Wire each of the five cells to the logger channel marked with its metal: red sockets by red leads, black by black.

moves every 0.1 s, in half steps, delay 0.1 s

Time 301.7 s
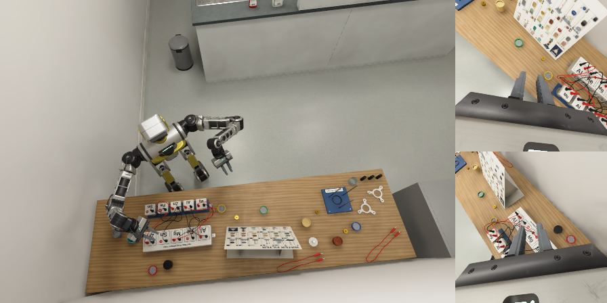C566 R396828279558577475461500408023e327842318 L489845371536579451419500441022e500838452

R502500501 B500500539
L501500502500498500500 B500500548
R502500501 B500500555
R502500501 B500500562
R502500501 B500500567
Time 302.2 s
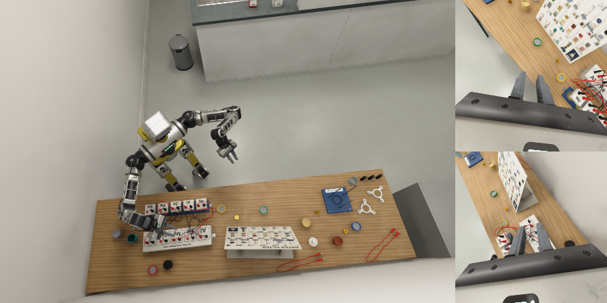C566 R425828286562578486479500402023e349841312 L498845393545579459432501427022e495838475

B500500573
B500500577
B500500580
B500500582
L499500502 B500500584
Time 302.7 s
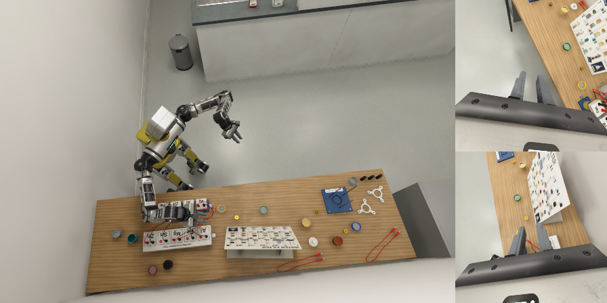C566 R465828306563578504507500400023e385841310 L505845430554579473455500411022e478838507

B500500584
B500500583
B500500581
R500500500 B500500578
B500500575
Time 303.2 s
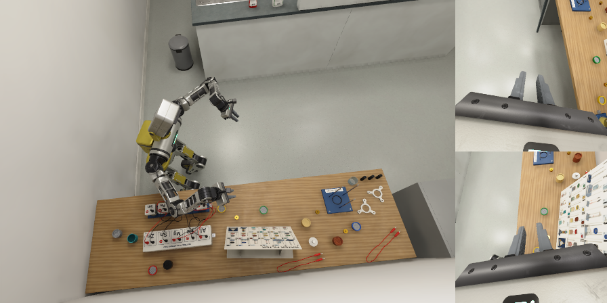C566 R499828340559578523537500407023e422841319 L500845470560579491484500401022e452838536

B500500570
L501500498 B500500564
B500500558
B500500551
B500500543
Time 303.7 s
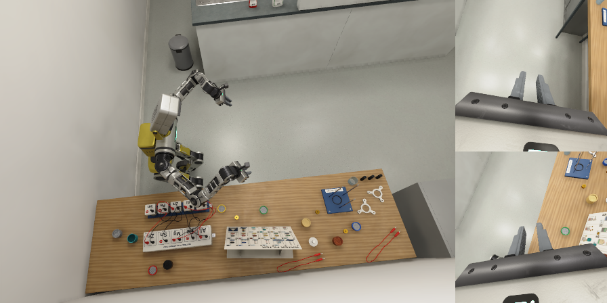C566 R518828371552578536557500418023e448841334 L489845498561579505507500400022e427838551

R499500498 B500500534
L501500498 B500500526
B500500517
R499500498 L502500499 B500500508
B503500501
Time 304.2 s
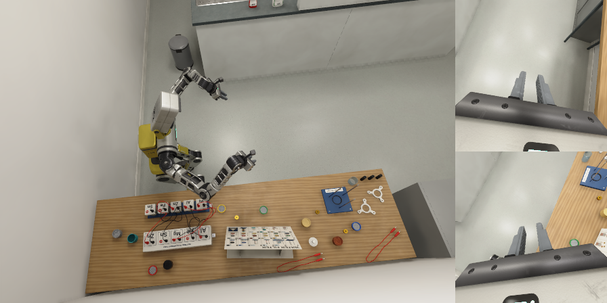C566 R523828384549578540564500423023e456842340 L483845508560579510516500401022e417838555

L501500498 B508500497
B515500496
B522500494
B529500493
B536500491
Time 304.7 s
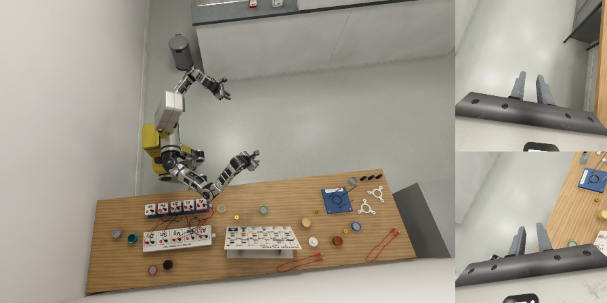C566 R530828382549577539563500422023e463842340 L493845507560579509514500401022e428838555

B542499489
B548499487
B553499486
B557500485
B561499484
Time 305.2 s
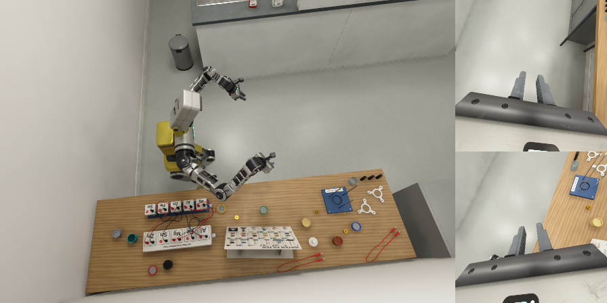C566 R553828378551577537559500419023e484842339 L522845504560579506509500400022e459838556

B565499483
B568499482
B571499481
B573498480
R501500498 L501500498 B574498480
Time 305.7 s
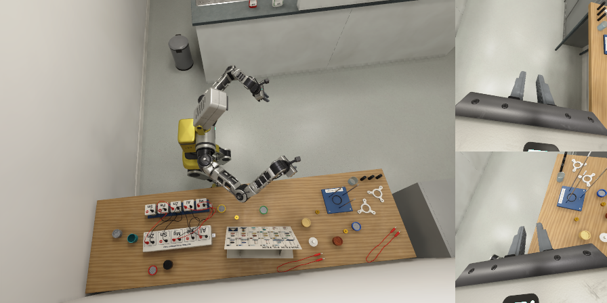C566 R585828370554577533553500415023e514842336 L563845498561579502502500400022e504838554

L501500498500502500500 B574499480
B574499480
B573499481
B572499481
R500500500 B569499482
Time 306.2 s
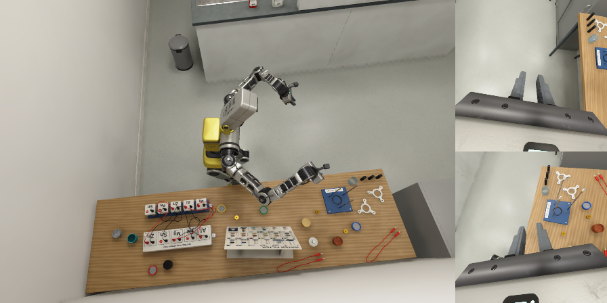C566 R619828359556578530547500412023e545842330 L606845489561579497494500400022e551838549

B567499482
B563499483
B559499484
B554499486
B550499487
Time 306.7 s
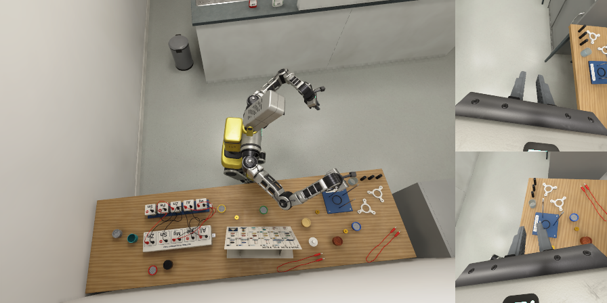C566 R647828348558578526541500409023e571841324 L642845478560580493488500401022e590838542

B544499488
B538500490
B532500492
B525500493
B518500495
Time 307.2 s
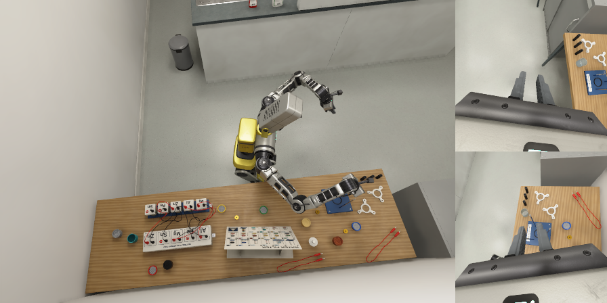C566 R663828341558578524538500408023e586841320 L662845471560580491485500401022e613838536

B511500497
hold
hold
hold
hold
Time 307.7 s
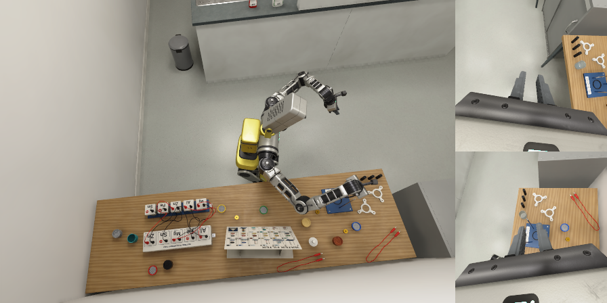C566 R665828340559577524538500407023e588841319 L665845470560579491484500401022e616838536

hold
hold
hold
R501500498500502500500
R503500490504508501500
R506498473510518501500e502504501
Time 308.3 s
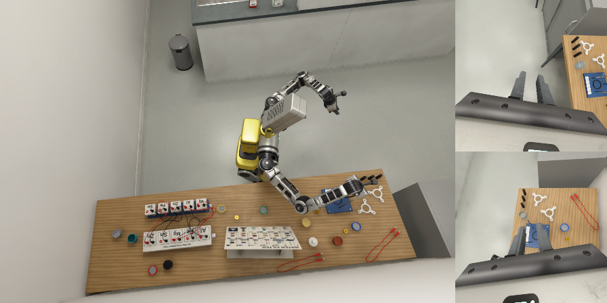C566 R665828339559577523536501407023e588841319 L665845470560579491484500401022e616838536

R508496450516532501500e500512500
R509500432525548501500e501516498
R508504413532560503500e499518498
R505512393540572505500e498522499 Le501500498
R498524377546582505500e500526500
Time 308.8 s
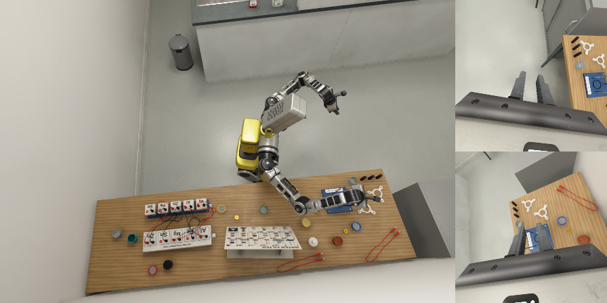C566 R667828319566574513490526404023e588846319 L665845470560579491484500401022e616838535

R487540363552592506500e494534498
R472560355559598511500e492534498
R458580353563604514500e494536500
R444598359564608516500e494536500
R431614370564608518500e490538499
